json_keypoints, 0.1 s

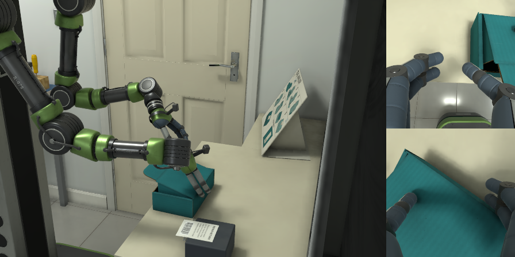R 621 -7 861, 26 47 -84, 59 -77 -25, 93, tips 0 -56 145, 12 54 147, -12 55 147. L 500 174 897, 68 -4 -73, -5 -100 0, 27, tips 0 25 145, 12 -18 146, -12 -22 146. Base. Camera 968 -1191 1563, -27 88 -39, 95 30 1
{"right": {"points": [590.2, -63.9, 962.1, 587.6, 36.3, 875.1, 654.2, -50.8, 846.6], "thumb": [0.0, -56.0, 145.3], "index": [11.5, 54.1, 146.6], "middle": [-11.5, 54.7, 146.9]}, "left": {"points": [417.9, 178.9, 984.8, 498.4, 150.8, 897.1, 500.8, 198.1, 896.9], "thumb": [0.0, 24.6, 145.0], "index": [11.5, -18.0, 146.5], "middle": [-11.5, -21.7, 146.4]}, "base": [0.0, 0.0, 0.000]}

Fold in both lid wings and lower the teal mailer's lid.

{"right": {"points": [577.8, -51.3, 953.3, 582.9, 35.8, 854.4, 653.2, -48.0, 845.1], "thumb": [0.0, -53.0, 146.2], "index": [11.5, 54.4, 146.6], "middle": [-11.5, 54.3, 147.0]}, "left": {"points": [411.5, 147.0, 1000.5, 488.5, 122.2, 909.5, 490.6, 163.4, 909.4], "thumb": [0.0, 19.9, 145.0], "index": [11.5, -18.5, 146.4], "middle": [-11.5, -17.8, 146.1]}, "base": [0.0, 0.1, 0.000]}
